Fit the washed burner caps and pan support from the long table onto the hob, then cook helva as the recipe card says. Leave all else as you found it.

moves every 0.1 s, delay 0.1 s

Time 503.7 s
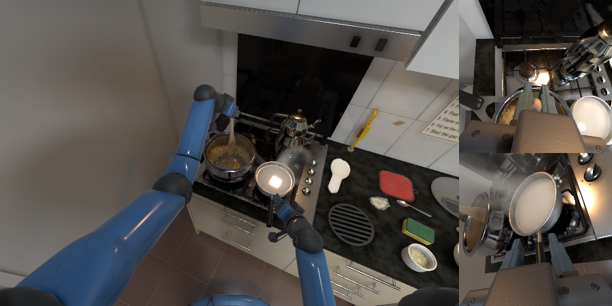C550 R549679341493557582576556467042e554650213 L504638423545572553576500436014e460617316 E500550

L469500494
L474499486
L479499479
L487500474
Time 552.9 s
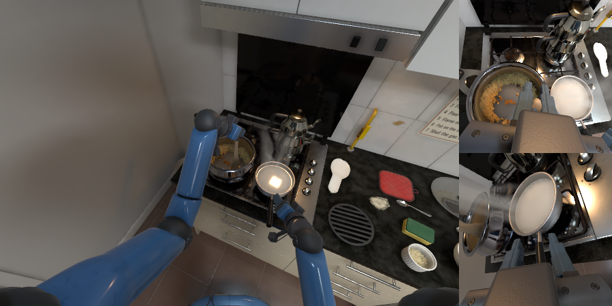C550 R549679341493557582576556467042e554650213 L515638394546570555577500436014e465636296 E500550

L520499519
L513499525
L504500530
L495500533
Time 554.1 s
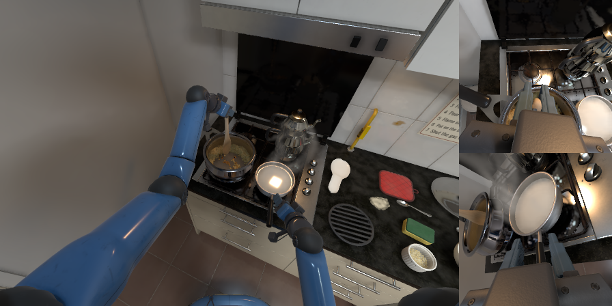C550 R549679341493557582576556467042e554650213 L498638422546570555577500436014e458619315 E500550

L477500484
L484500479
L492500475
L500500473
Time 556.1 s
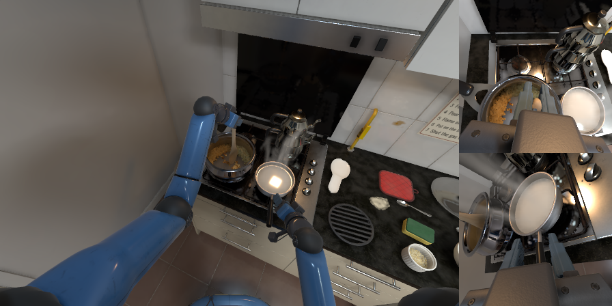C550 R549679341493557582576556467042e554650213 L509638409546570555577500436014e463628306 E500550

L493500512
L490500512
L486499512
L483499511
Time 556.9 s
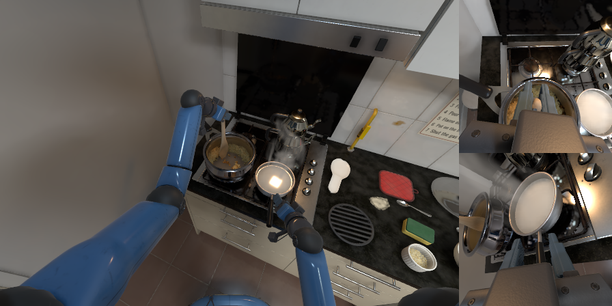C550 R549679341493557582576556467042e554650213 L496638416546570555577500436014e457625310 E500550

L485499484
L491500478
L498500475
L506499472
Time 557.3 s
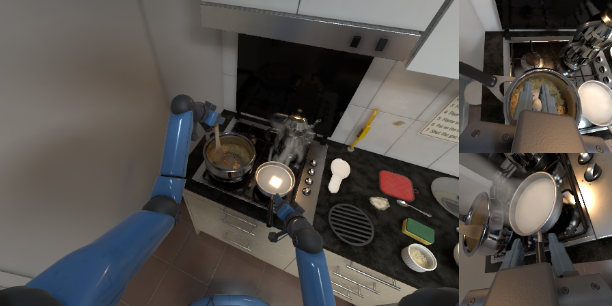C550 R550679341493557582576556467042e554650213 L492638406546570555577500436014e455631304 E500550

L515499471
L522500472
L528500477
L532500482
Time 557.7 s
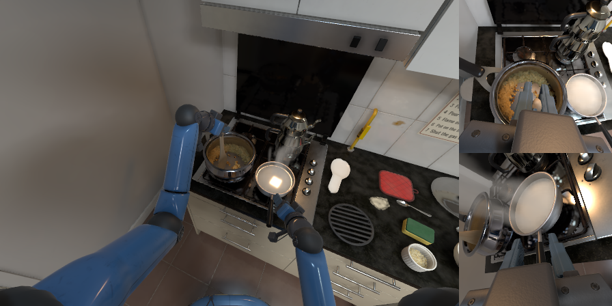C550 R549679341493557582576556467042e554650213 L500638396546570555577500436014e458637296 E500550

L534500489
L534500496
L531499505
L527500512
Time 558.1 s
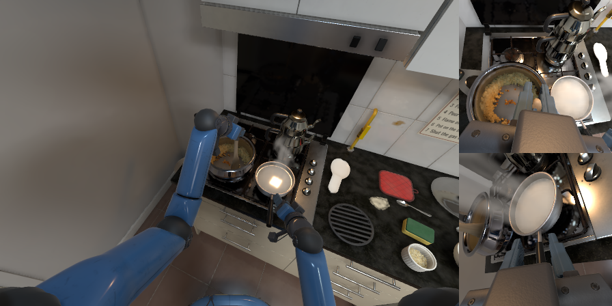C550 R549679341493557582576556467042e554650213 L515638394546570555577500436014e465636296 E500550

L520499519
L513500525
L504500530
L495499532
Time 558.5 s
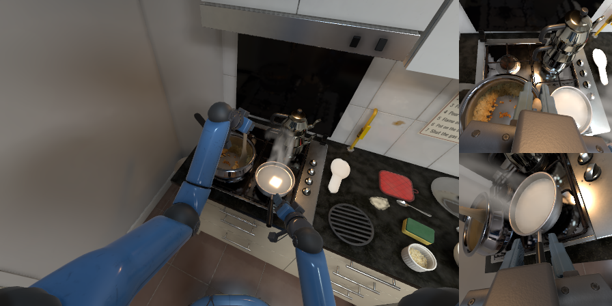C550 R549679341493557582576556467042e554650213 L521638404546570555577500436014e468628304 E500550

L486499533
L480499532
L473499528
L468499523
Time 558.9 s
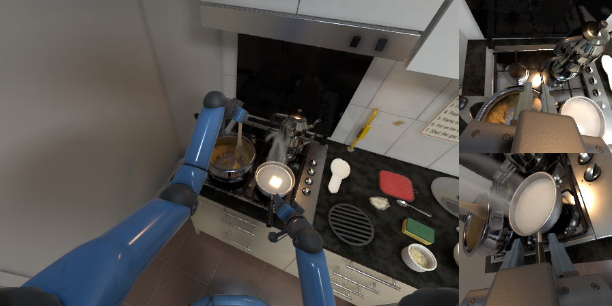C550 R549679341493557582576556467042e554650213 L513638418546570555577500436014e465620312 E500550

L465499517
L464499510
L466499501
L468500494
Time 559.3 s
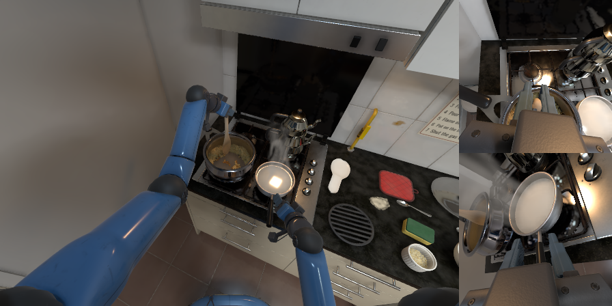C550 R549679341493557582576556467042e554650213 L498638423546570555577500436014e458619315 E500550

L474500486
L480499480
L487500474
L494500472
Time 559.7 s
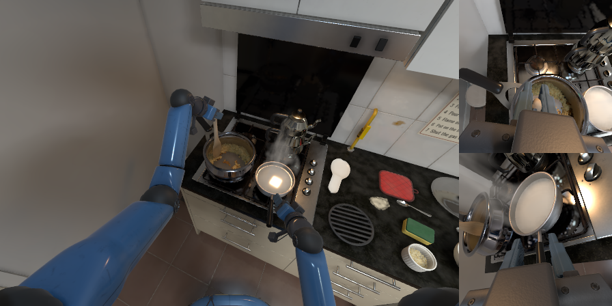C550 R549679341493557582576556467042e554650213 L489638415546570555577500436014e454627309 E500550

L499500482
hold
L501500500
hold
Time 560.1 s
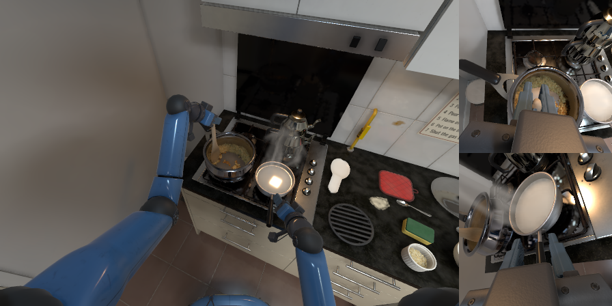C550 R549679341493557582576556467042e554650213 L488638410546570555577500436014e453630306 E500550

hold
hold
hold
hold
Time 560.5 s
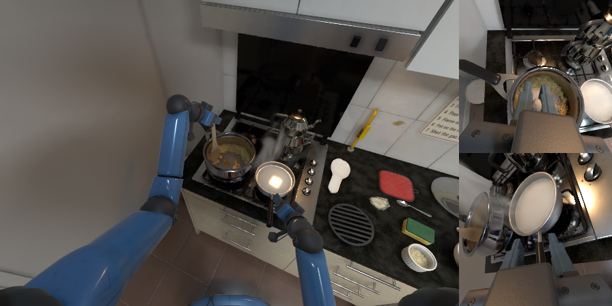C550 R549679341493557582576556467042e554650213 L488638410546570555577500436014e453630306 E500550

hold
hold
hold
hold
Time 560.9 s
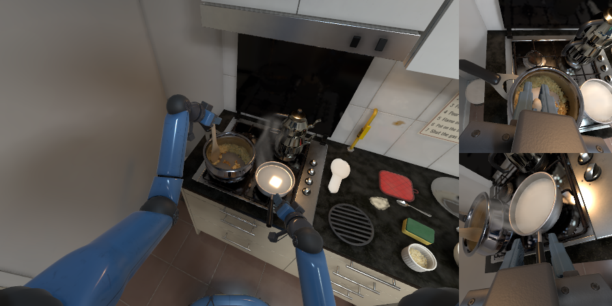C550 R549679341493557582576556467042e554650213 L488638410546570555577500436014e453630306 E500550

L506499485
L513499471
L520500467
L526499470
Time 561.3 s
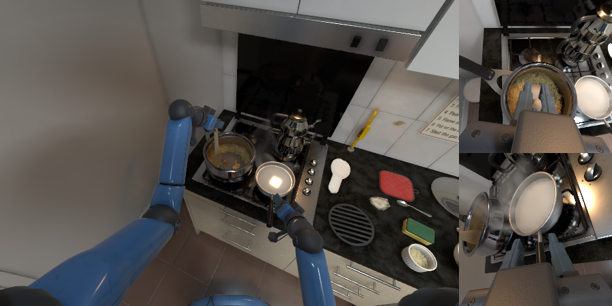C550 R550679341493557582576556467042e554650213 L495638399546570555577500436014e455635299 E500550

L532499475
L535500482
L535501491
L534500498
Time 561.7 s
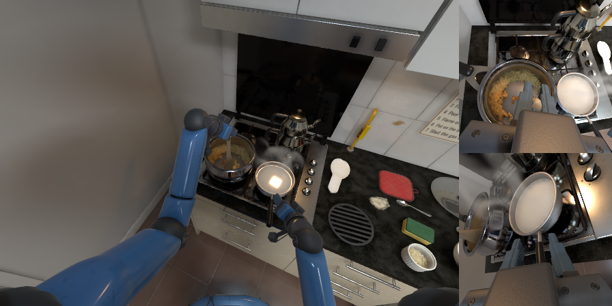C550 R549679341493557582576556467042e554650213 L508638393545570555577500436014e461638295 E500550

L531499506
L526500512
L520499520
L513499525
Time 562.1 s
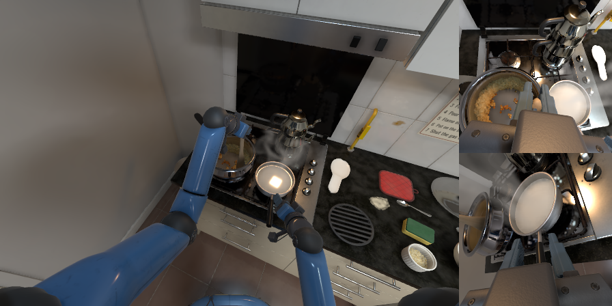C550 R549679341493557582576556467042e554650213 L520638398546570555577500436014e467633299 E500550

L504499530
L495500533
L486500533
L479499531
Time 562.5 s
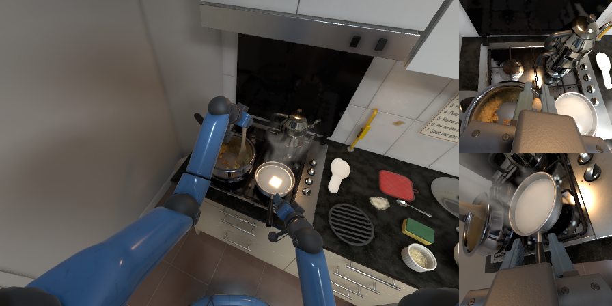C550 R549679341493557582576556467042e554650213 L519638412546570554577500436014e468624308 E500550

L472499528
L468499523
L466499516
L465499508
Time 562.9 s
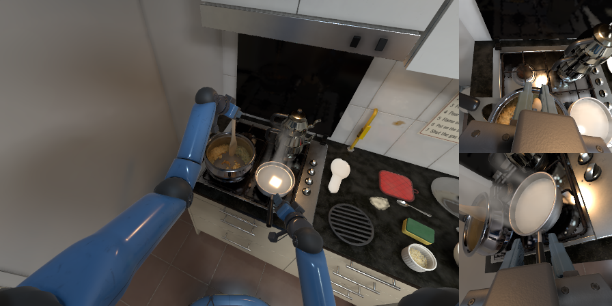C550 R549679341493557582576556467042e554650213 L506638422546570555577500436014e462618315 E500550

L467499500
L471499493
L478500485
L484500479
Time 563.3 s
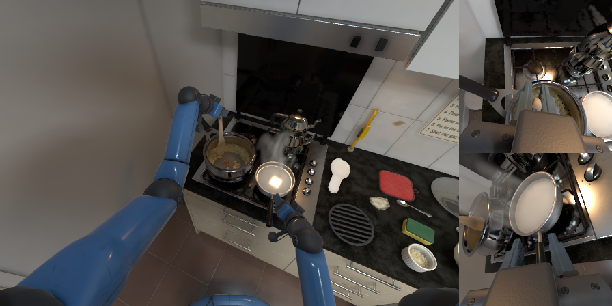C550 R550679341493557582576556467042e554650213 L493638419546570555577500436014e456623312 E500550

L492500475
L500500472
L509500472
L515500474
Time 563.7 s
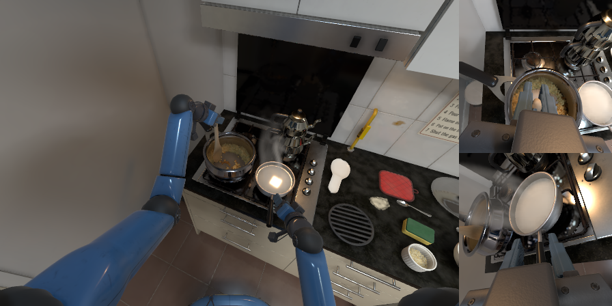C550 R550679341493557582576556467042e554650213 L492638408546570555577500436014e455631304 E500550

L520499479
L524500483
L524500489
L522500495
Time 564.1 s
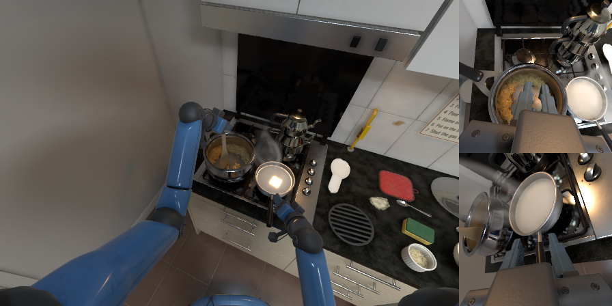C550 R549679341493557582576556467042e554650213 L503638400546570555577500436014e459635299 E500550

L519499501
L516499506
L511499508
L507500510
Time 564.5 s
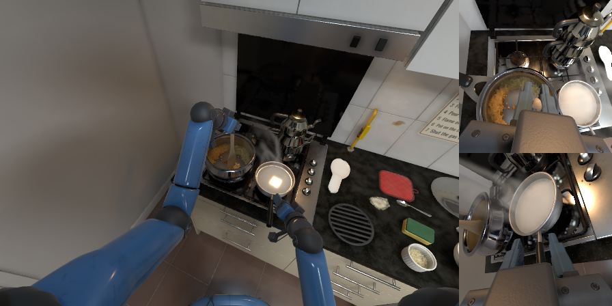C550 R549679341493557582576556467042e554650213 L509638402546570555577500436014e462632301 E500550

L504499511
L501500510
L499499510
L498499510
